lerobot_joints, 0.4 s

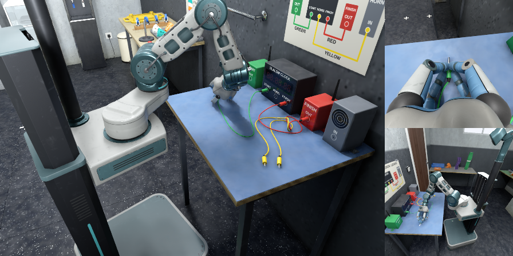R joints -26 66 44 123 -52 22 43, 552 105 24, 29 71 -64, 48 -69 -54, 10, tips 0 -10 158, 12 0 158, 0 19 156, -19 0 156. Torso joints 539. Base. Camera -185 -718 614, 47 66 -58, 80 -60 -4
{"j1.pos": -25.7, "j2.pos": 66.5, "j3.pos": 43.9, "j4.pos": 123.0, "j5.pos": -52.1, "j6.pos": 22.3, "j7.pos": 43.5, "grip.pos": 6, "thumb_x.pos": 0.0, "thumb_y.pos": -9.8, "thumb_z.pos": 157.5, "index_x.pos": 11.7, "index_y.pos": 0.0, "index_z.pos": 157.8, "middle_x.pos": 0.0, "middle_y.pos": 19.5, "middle_z.pos": 156.4, "ring_x.pos": -19.5, "ring_y.pos": 0.0, "ring_z.pos": 156.3, "t1.pos": 539.0, "forward.pos": 0.0, "left.pos": 0.0, "turn_left.pos": 0.0}

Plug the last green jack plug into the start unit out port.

{"j1.pos": -25.7, "j2.pos": 66.3, "j3.pos": 44.5, "j4.pos": 122.8, "j5.pos": -51.8, "j6.pos": 22.1, "j7.pos": 43.5, "grip.pos": 1, "thumb_x.pos": 0.0, "thumb_y.pos": -16.9, "thumb_z.pos": 157.1, "index_x.pos": 16.8, "index_y.pos": 0.0, "index_z.pos": 157.4, "middle_x.pos": 0.0, "middle_y.pos": 15.1, "middle_z.pos": 157.7, "ring_x.pos": -15.1, "ring_y.pos": 0.0, "ring_z.pos": 157.6, "t1.pos": 538.6, "forward.pos": 0.0, "left.pos": 0.0, "turn_left.pos": 0.0}
